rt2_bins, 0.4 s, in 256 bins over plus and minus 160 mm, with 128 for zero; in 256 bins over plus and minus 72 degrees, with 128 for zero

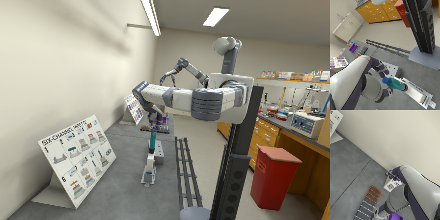R 376 -409 462, 0 0 -100, 100 0 0, 96, tips 15 -12 123, 21 106 124, 4 106 125, -13 107 122, -28 104 102. L 444 187 275, 0 0 -100, 53 85 0, 33, tips 15 -23 124, 24 -71 125, 6 -70 125, -10 -41 66, -22 -39 59. Base. Camera 434 1026 565, -4 -98 -22, -99 2 12

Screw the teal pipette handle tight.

0 128 128 128 128 128 128 0 128 128 128 128 128 128 128 128 128 128 128 128 128 128 128 128 128 124 128 127 48 170 128 128 128 128 128 128 128 128 128 128 128 128 128 128 128 128 128 128
